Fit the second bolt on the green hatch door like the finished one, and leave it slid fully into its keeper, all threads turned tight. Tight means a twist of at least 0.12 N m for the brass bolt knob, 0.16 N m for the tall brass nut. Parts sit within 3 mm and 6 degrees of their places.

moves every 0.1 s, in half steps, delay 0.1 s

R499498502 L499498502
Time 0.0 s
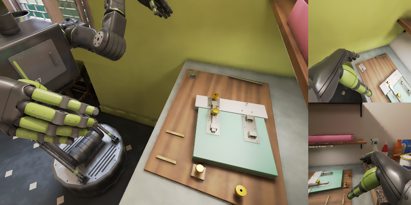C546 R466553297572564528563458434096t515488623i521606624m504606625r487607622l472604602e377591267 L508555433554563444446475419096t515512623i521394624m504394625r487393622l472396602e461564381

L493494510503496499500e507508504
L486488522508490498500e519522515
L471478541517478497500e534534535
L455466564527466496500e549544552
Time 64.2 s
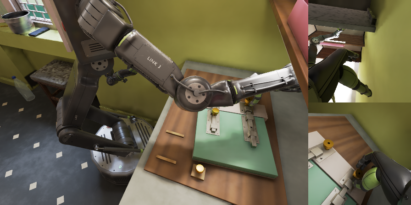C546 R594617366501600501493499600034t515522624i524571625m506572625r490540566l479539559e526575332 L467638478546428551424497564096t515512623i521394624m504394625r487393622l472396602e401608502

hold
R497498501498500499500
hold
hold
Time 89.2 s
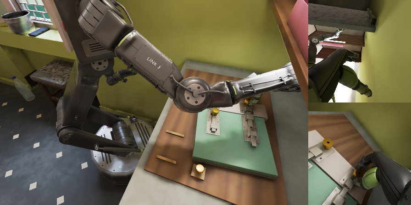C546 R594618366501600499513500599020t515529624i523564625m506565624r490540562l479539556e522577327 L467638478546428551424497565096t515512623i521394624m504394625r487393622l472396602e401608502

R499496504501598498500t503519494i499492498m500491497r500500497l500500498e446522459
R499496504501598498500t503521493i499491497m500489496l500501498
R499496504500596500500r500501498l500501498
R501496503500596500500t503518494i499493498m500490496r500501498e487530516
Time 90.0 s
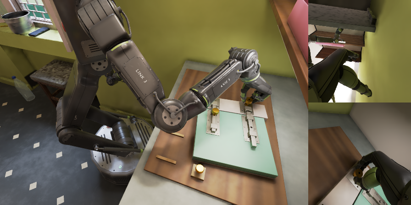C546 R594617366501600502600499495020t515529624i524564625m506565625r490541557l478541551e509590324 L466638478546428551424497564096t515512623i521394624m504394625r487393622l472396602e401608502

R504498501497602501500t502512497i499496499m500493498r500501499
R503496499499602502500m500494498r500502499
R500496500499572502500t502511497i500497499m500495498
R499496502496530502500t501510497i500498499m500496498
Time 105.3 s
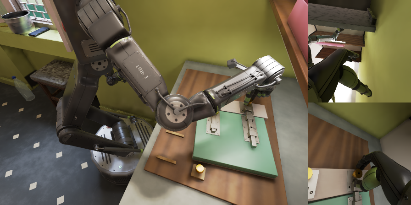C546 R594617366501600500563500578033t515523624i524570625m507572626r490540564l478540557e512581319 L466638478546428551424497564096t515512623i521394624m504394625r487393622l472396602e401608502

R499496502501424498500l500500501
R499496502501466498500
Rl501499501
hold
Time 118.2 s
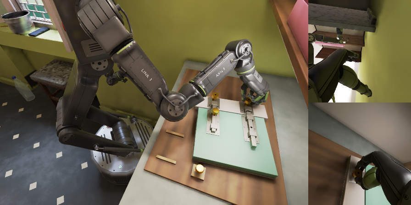C546 R594618366501600503583501444017t511531623i524563625m507563625r490541558l479540553e512596338 L466638478546428551424497564096t515512623i521394624m504394625r487393622l472396602e401608502

R500498500t510526490m499487495r499501499l500501499
R500498500500502500500l500501499
Rt510526490i497488496m499488495r500501499
Rr500502499
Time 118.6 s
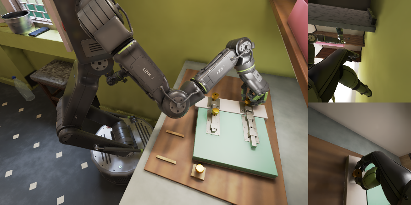C546 R594618366501600502578501437018t511531624i525563625m506563625r490542556l478542551e514596342 L466638479546428551424497564096t515512623i521394624m504394625r487393622l472396602e401608502

R500498500500502500500t511526490i497487496
R500498500500504500500t511527490m500487495
R500498500500506500500i497486495
R500498500500506500500
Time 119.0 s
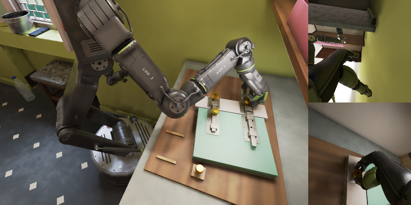C546 R594618366501600502577501436018t512530624i525563625m506563625r490543556l478542551e514596342 L466638479546428551424497564096t515512623i521394624m504394625r487393622l472396602e401608502

R499498502500506500500
R499498502500506500500t511526490i497487495m500489495
hold
R499498502500506500500
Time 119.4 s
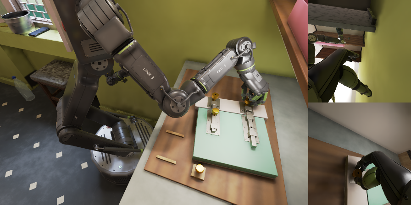C546 R594618366501600502574501433018t512530624i524563625m506563625r490543556l478542551e514597343 L467638478546428551424497564096t515512623i521394624m504394625r487393622l472396602e401608502

Rt511528489i497486495m499488495
hold
hold
R500498500500498500500t508519494i498490497m500492497
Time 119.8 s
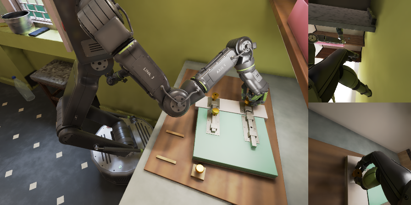C546 R594618366501600502573501432018t513530624i524563625m505563625r490543556l478542551e514597343 L466638478546428551424497564096t515512623i521394624m504394625r487393622l472396602e401608502

R500498500500496500500t502505499i500498499m500498499
R500498500500496500500t500499500i500502500m500502500
R499498502500492500500t500497500i500504500m500504500
R499498502500468500500t501493500i500506500m500507500r500499501l500500501
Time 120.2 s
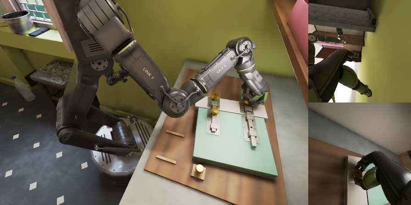C546 R594618366501600502576501435022t512528624i524565625m505564625r490543556l478542551e514597343 L466638478546428551424497564096t515512623i521394624m504394625r487393622l472396602e401608502

R500498500500442500500t502493500i500507500m501507500r500498504l500498504
R498498499500430500500t502496500i500503500m501504500r500499503l500499503
R498496499502432501500i500501500r500498506l501498505
R498496499500458500500r500499504l500500503
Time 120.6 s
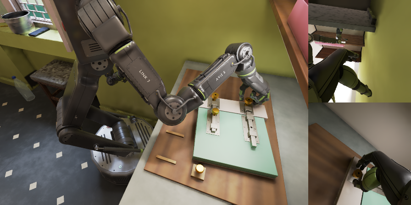C546 R594618366500600501596500472035t514522624i524571625m506571625r490542559l478541554e510595334 L466638478546428551424497564096t515512623i521394624m504394625r487393622l472396602e401608502

Rr500500504l500500503
Rr500500502l500500502
Rr500500502
Rt501505500i500495500m500495500r500499502l501499502
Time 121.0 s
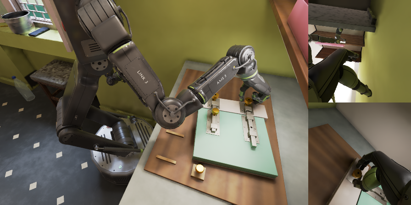C546 R594617366501600501599500484034t514522624i524571625m506571625r490541564l478540558e509594330 L466638478546428551424497564096t515512623i521394624m504394625r487393622l472396602e401608502

Rt501504500i500496500m500497500
Rt501511498i499495499m500495499r499500500l501500500
Rt500503500i500496500m500496500r500500501l500500501
Rt500499501
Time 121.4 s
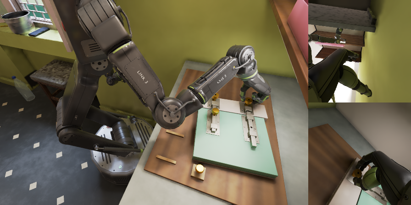C546 R594618366500600501599500484023t515528624i523566625m506567625r490540565l479539559e509594330 L466638478546428551424497564096t515512623i521394624m504394625r487393622l472396602e401608502

Rt500500501i500501500m500500501
Rt502518495i499494498m500493497r500500498l500500498
Rt504533486i498486495m499486493r500500497l501500497
R499498502500502500500t505539481i497481493m499482491r500500497
R500498500500514500500t504536482m499482491r500500497l501501497
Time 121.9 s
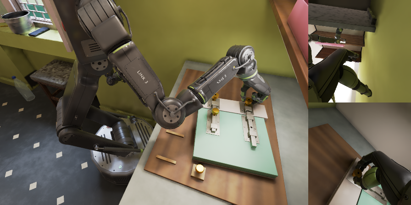C546 R594618366500600501599500484019t516530624i524564625m506565625r490540564l478539558e509594330 L466638478546428551424497564096t515512623i521394624m504394625r487393622l472396602e401608502

R500498500500530500500t504537482i497480493m499480491r500500497
R500498500500536500500r500500497l501500498
R501498498500536500500r500500497l500500498e513504523
R501498498500530500500l500500498
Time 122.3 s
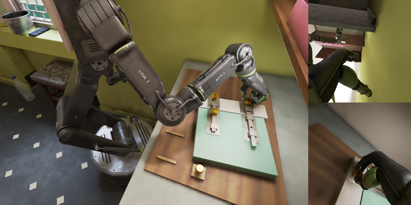C546 R594618366500600502594500466017t513531623i524563625m505564624r490540561l479540555e510595334 L466638479546428551424497564096t515512623i521394624m504394625r487393622l472396602e401608502

R499498497500522500500t509535484i497483494m501483492r500501497l500500498
R499498497500518500500t510533485i497485494l500501498
R499498497499516502500t511531487i497486495m501484493
R499498497499514502500t512529488i497487495m500485493r499501499l500501499
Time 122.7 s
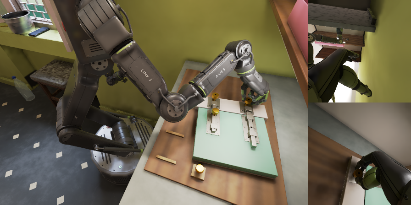C546 R594618366501600502587500450017t510531623i524562625m506564625r490541558l479540553e512596338 L466638479546428551424497564096t515512623i521394624m504394625r487393622l472396602e401608502

R499498497500514500500t512528489m499485494l500501499
R498498496500512500500t512527489i497488496m499486494r500501499
R498498496500510500500r500501499
R499498497499510502500t512526490r500502499
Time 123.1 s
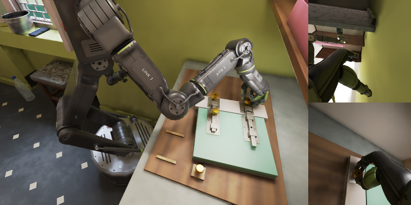C546 R594618366501600503581501442017t510531623i525562625m505564625r490541557l478542551e513596340 L466638479546428551424497564096t515512623i521394624m504394625r487393622l472396602e401608502

R499498497499510502500
R498498496500512500500
R498500496498512499500
R499500497500510500500t512527489
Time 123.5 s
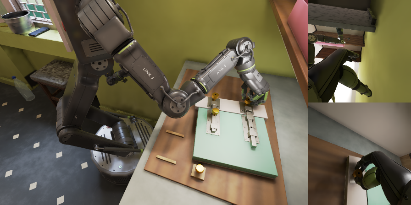C546 R594618366501600502577501436017t512531624i525562625m505564625r490543556l478542551e514596342 L467638479546428551424497564096t515512623i521394624m504394625r487393622l472396602e401608502

R498498496500510500500
hold
Rt511528489i496487495
hold
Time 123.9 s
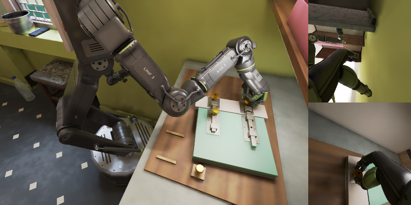C546 R594618366501600502573501432018t513531624i525562625m505564625r490543556l478542551e515597344 L467638479546428551424497564096t515512623i521394624m504394625r487393622l472396602e401608502

hold
R498500496499500502500t506515496i498493498m500493497
R498500496499498502500t500501500i501500500m500499500
R498500496500496500500t500498500i501502500m500502500
